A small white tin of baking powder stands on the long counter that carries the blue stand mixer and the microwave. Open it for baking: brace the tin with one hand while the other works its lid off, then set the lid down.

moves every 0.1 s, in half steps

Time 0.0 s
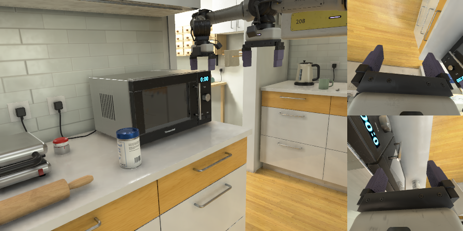C514 R535522550500600500568500427094e545459629 L573515461500600500431500573094e636471409

hold
R507494498499502496500 L507506496500504500500
R517482492501508488500 L519516491500508500500
R529472488502514480500 L529526488502514501500
R539468482502516473500 L537532482502518499500
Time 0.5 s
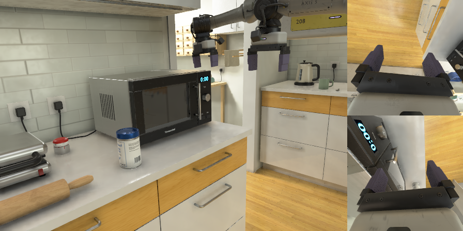C514 R540518548511599500562493422094e545466629 L578519458500600501438499578094e639473406

R539466482503518470500 L538532484502520499500
R542468479501518467500 L540532485502522499500
R544470479501518469500 L537530486502522501500
R543474481501518469500 L534528489502520501500
R541480481501518469500 L534526491502520499500
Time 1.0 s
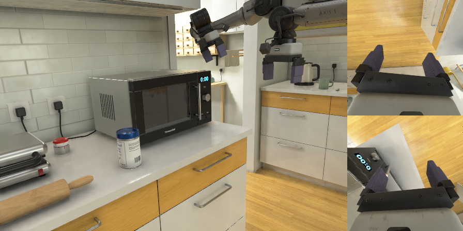C514 R550510543537593497546479414094e544477625 L587527455500600502453498588094e649477401

R542482479501516469500 L534524491502520499500
R542486477499516468500 L531520494502520499500
R540490476499518468500 L528520496502520499500
R540492476499520468500 L528518498501522498500
R541496474496520470500 L528516498500522500500
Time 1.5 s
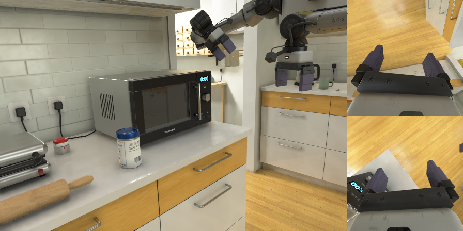C514 R563506536563577487520468407094e545484622 L596533453503600504473497596094e656480398

R541500474496518470500 L525514499502520501500
R539504474496518470500 L523514500502520499500
R533506474497518474500e517536499 L520512502501518498500
R525506480497514480500 L514508502500512500500
R516504488499508489500 L508504500500508500500
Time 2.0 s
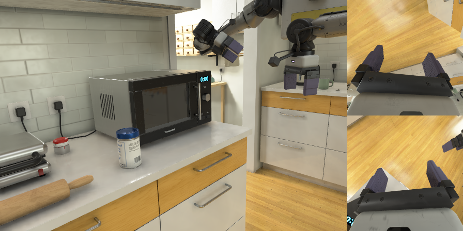C514 R571507530576561475499463407094e548492621 L601536454503600505488496599094e660481397

R506502495499502496500
R500500500
hold
hold
B501500498
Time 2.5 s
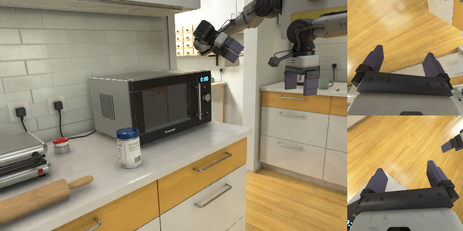C514 R572507530577559475497463407094e549493621 L601536454504600505489496599094e660481397

B505500493
B510500486
B515500479
B520500472
B525501466
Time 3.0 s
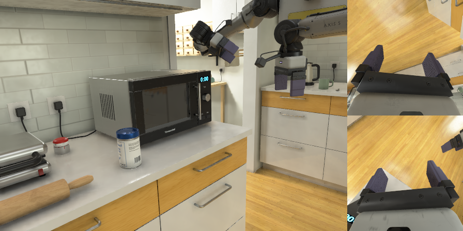C514 R567508532574559469490463408094e550493624 L590536453504600504497496600094e647481393

B530502460
B535503454
B541505448
B546508442
B549510438
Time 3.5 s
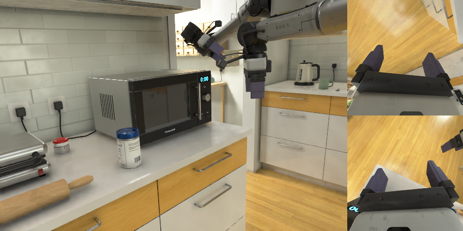C514 R555507533568559456475463411094e555493628 L565536452505600504514496599094e608481383

B553513434
L499500502 B557518430
B560522428
B561526425
B562530423
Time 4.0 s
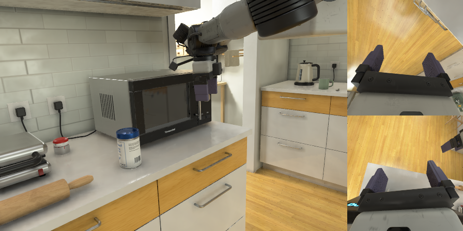C514 R538507533552559438449463422094e565493624 L524536452505600502543496590094e550481374

B562535421
B560540420
B558543420
B555546421
B551549422
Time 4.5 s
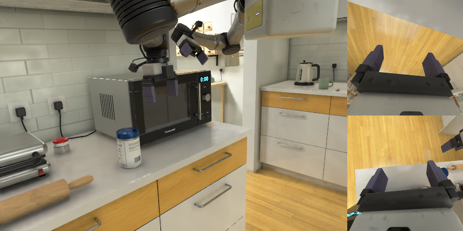C514 R527507526531559426428463441094e579493607 L489536454506600500568496573094e490481372

B547550424
B542550426
B536550429
B531548432
B526546436
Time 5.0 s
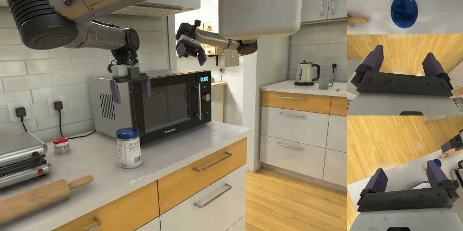C514 R522507516510559420415463463094e594493579 L466536457506600499585496552094e443481379

B521543441
B518539446
B515536451
B511532456
B508527463
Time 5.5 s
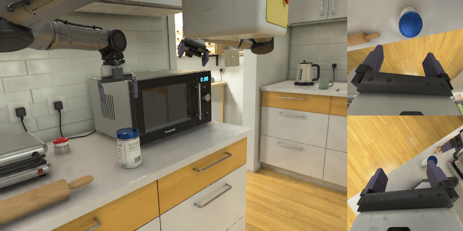C514 R522508508495559419410463478094e604493554 L456536459505600498593496536094e417481388

B506522469
B504517476
B502512482
B501507489
hold
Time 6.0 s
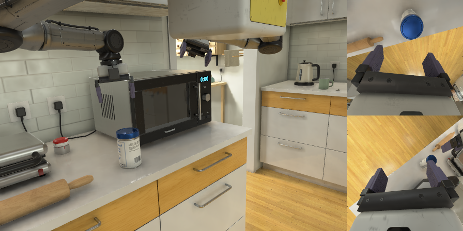C514 R523508504489559420408463486094e609493543 L454536461505600497596496528094e408481393

hold
hold
hold
R499502498
R490510491494506500500 L500504500500506500500
R478522481485514500500 L501508498500512500500
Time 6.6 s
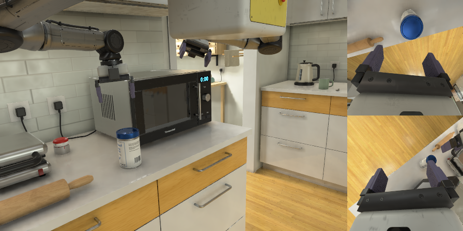C514 R522508503487558419408463488094e609494542 L454536461505600497596496527094e408481393

R468536468480522498500 L503512497499518502500
R462546460477526500500 L505514497501522502500
R458552459477528500500 L507514498501524502500
R458556459475528499500 L507512496501522502500
R455560460476528497500 L507512496501520502500
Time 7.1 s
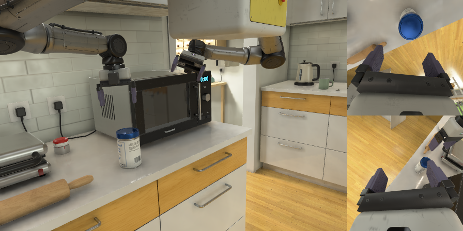C514 R512521493468540414408465518094e608509532 L455540460502600497600498507094e409482394

R455562460476528497500 L508512494500520500500
R452564465476530497500 L507512496502520501500
R451568469476530495500 L506514495501518502500
R448570472476528495500e482560428 L506516495501516502500
R446570478476528495500e475558428 L505518497502516501500
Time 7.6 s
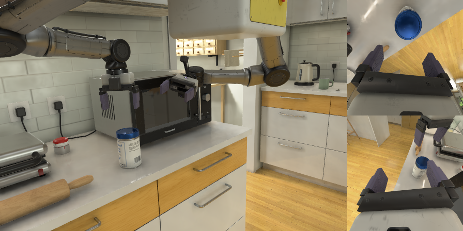C514 R499539483446522418416476549094e605526515 L457544459501600498599499489094e409483395

R442572485477528493500e470552433 L502520499502516501500
R440572493477528493500 L501522498502514501500
R435572502475528493500 L498524501502514501500
R436570506475526493500 L496526501502512501500
R449552510483518495500 L495520503502508501500
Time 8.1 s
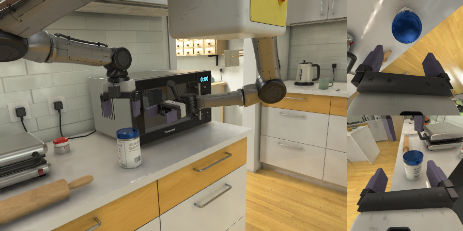C514 R482559482428507431431495572094e593539497 L457550459500600500597500476094e410485394

R468532509490512497500 L496514501500506500500
R486514506 L499506502
hold
R500500500
hold
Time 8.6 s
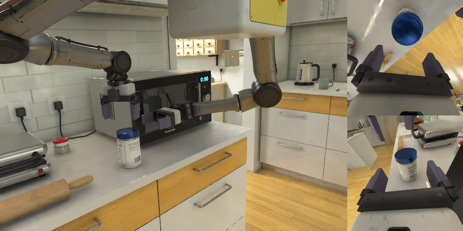C514 R477563483424505435435499576094e589541494 L456552459500600500596500473094e410486394

R499502498 L501502502
R487512488 L505510518
R472526475499500498500 L509520532
R457540462 L507530531
R446550455 L507538525502500501500
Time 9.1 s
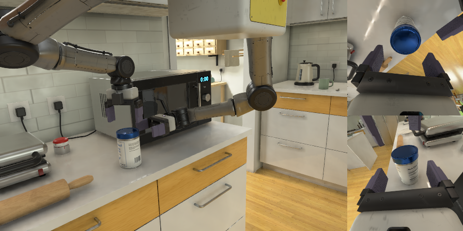C514 R470570477424506435435501576094e583544491 L458557465500600500596500473094e413489399

R444552450 L504542516
R445546453 L502544509e512518510
R452538457 L501542504e510516507
R461528468500500500460 L499534502e508516502
R475518478500500500460 L500526500e506514500
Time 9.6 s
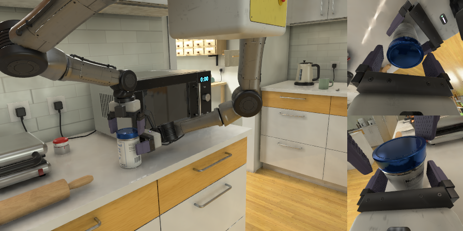C514 R458580466425505435434501576094e567547482 L458567467500600500596500473094e416494402

R485508487501500498460 L502516501
R493504494502500499460
R498502499502502501460 L500502500
R500500500500502500490
R500500500500500500490 L499500498500500500460
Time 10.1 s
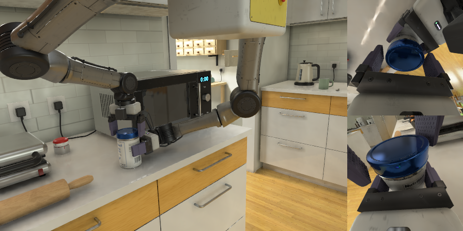C514 R456581464424506435435500576076e565547481 L459569467500600500596500473094e417496402

R500500500500500500490 L500500500500500500460
L500500500500500500460
hold
hold
L500500500500500500460
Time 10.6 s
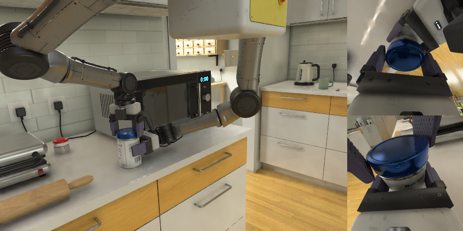C514 R456581464424506435435500576076e565547481 L459569467500600500596500473084e417496402

L500500500500500500490
L500500500500500500490
L500500500500500500490
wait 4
L500496500
L500490500
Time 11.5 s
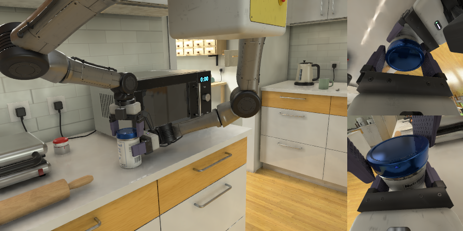C514 R456581464424506435435500576076e565547481 L459569467500600500596500473084e417496402

L500484500
L499480502
L500480500
L500476500
L500472500
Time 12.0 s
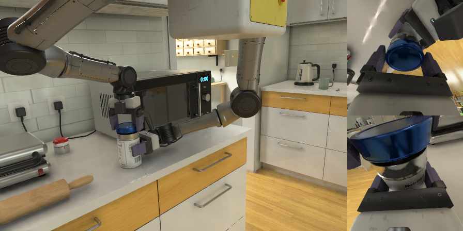C514 R456581464424506435435500576076e565547481 L459564467500600501596500473084e415493402

L498472499
L500478500
L500484500
hold
hold
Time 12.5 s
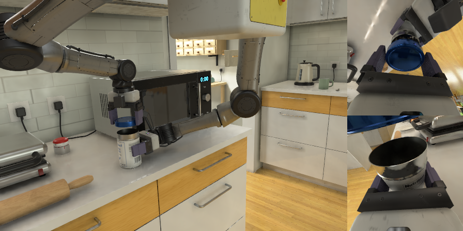C514 R456581464424506435435500576076e565547481 L458559467500600500596500473084e414491401

hold
L475494507
L447490516
L422488523500498500500e486472492
L409494525
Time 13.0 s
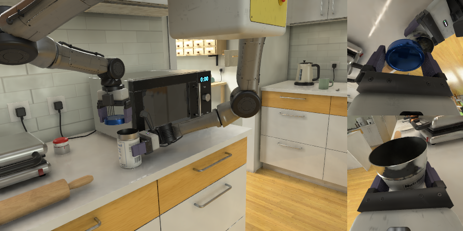C514 R456581464424506435435500576076e565547481 L449557470500600500596500474084e412487400

L405508526
L412530524
L430558519
L450580514
L470596510
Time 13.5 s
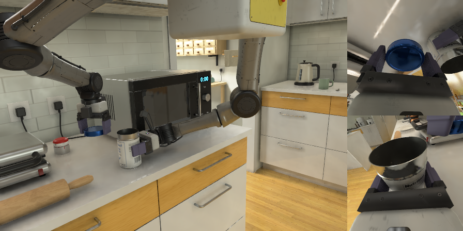C514 R456581464424506435435500576076e565547481 L426571476500600500597500474084e414490401

L482600505e531546524
L491594502
L498582501
L502568501500500500500
L502552501
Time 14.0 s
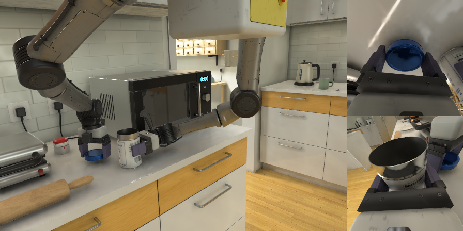C514 R456581464424506435435500576076e565547481 L424592476500600500597500474084e423502407

L500534500
L500520500
L502510501
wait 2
R500500500500500500518 L500500500500500500510
hold
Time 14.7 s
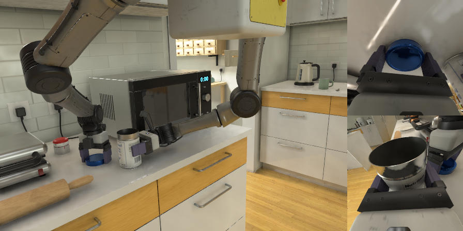C514 R456581464424506435435500576076e565547481 L424597476500600500597500474084e425506408

hold
hold
hold
hold
R503498503 L500496500
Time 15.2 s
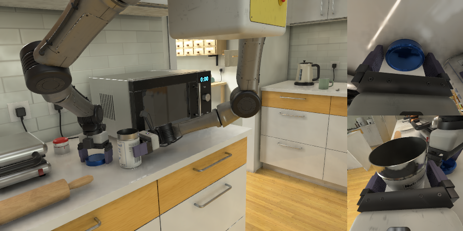C514 R456581464424506435435500576094e565547481 L424597476500600500597500474094e425506408

R518490516 L500476500
R537480532 L500450500
R552466544 L499426502e465456485
R560454553 L500412500e461446484
R563446556 L500408500
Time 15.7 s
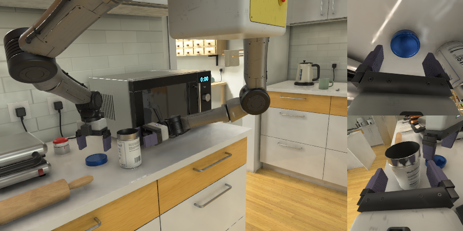C514 R465575472424506435435500576094e577545487 L424585476500600500597500474094e418497405

R560444551 L500414500
R549452539 L500432500
R533464529 L500454500
R516480515 L501478498
L500492500
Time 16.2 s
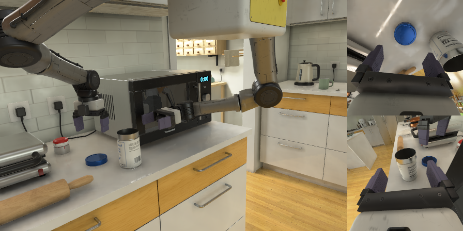C514 R478563483424506435435500576094e590541494 L424566476500600500597500474094e413489401

hold
hold
hold
hold
hold
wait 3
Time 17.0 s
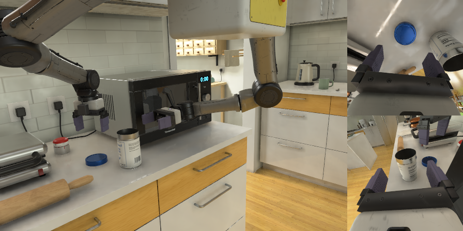C514 R477563483424506435435500576094e590541494 L424566476500600500597500474094e413489401

hold
hold
hold
hold
hold
